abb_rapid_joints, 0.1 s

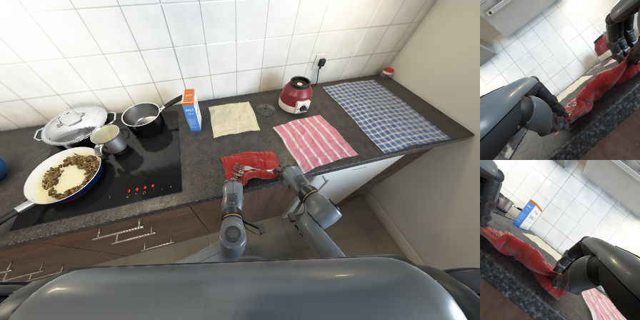R joints -31 29 -24 120 -17 -5 31, 446 -170 944, 57 24 -79, 73 28 62, 0, tips 17 41 124, 25 60 125, 6 52 126, -13 49 121. L joints -6 25 -67 107 -73 -67 93, 401 4 940, 62 2 -79, -79 -2 -62, 0, tips 17 -37 125, 24 -51 125, 6 -51 126, -13 -47 121. Torso joints 777. Base. Head -2 55. Camera 122 -3 1521, 57 -2 -82, -3 -100 0
T_ROB_R: MoveAbsJ [-31.2,29.5,-23.6,120.4,-16.7,-5.5,31.3], vmax, fine, tool0;
T_ROB_R: g_MoveTo 0.0;
T_ROB_R: Set_thumb [16.9,41.2,124.3];
T_ROB_R: Set_index [24.6,59.8,124.9];
T_ROB_R: Set_middle [5.6,52.3,125.8];
T_ROB_R: Set_ring [-12.7,48.9,120.7];
T_ROB_L: MoveAbsJ [-5.9,25.5,-66.8,107.5,-72.7,-67.0,92.7], vmax, fine, tool0;
T_ROB_L: g_MoveTo 0.0;
T_ROB_L: Set_thumb [16.6,-37.4,124.9];
T_ROB_L: Set_index [23.8,-51.0,125.1];
T_ROB_L: Set_middle [5.6,-50.6,125.6];
T_ROB_L: Set_ring [-12.6,-47.4,120.7];
Set_torso [776.7];
Set_base [0.0,0.0,0.0];
Set_head [-1.9,55.1];

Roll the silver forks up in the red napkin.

T_ROB_R: MoveAbsJ [-28.7,32.5,-24.6,121.7,-15.5,-10.7,32.8], vmax, fine, tool0;
T_ROB_R: Set_thumb [18.8,58.5,117.7];
T_ROB_R: Set_index [23.8,50.4,121.9];
T_ROB_R: Set_middle [5.6,45.1,122.3];
T_ROB_R: Set_ring [-12.6,48.8,120.7];
T_ROB_L: MoveAbsJ [-6.2,25.1,-65.9,109.1,-69.4,-66.5,89.5], vmax, fine, tool0;
T_ROB_L: Set_thumb [18.9,-58.6,117.1];
T_ROB_L: Set_index [22.9,-38.9,120.4];
T_ROB_L: Set_middle [5.6,-44.8,123.1];
T_ROB_L: Set_ring [-13.1,-47.8,120.4];
Set_base [-0.1,0.0,0.0];
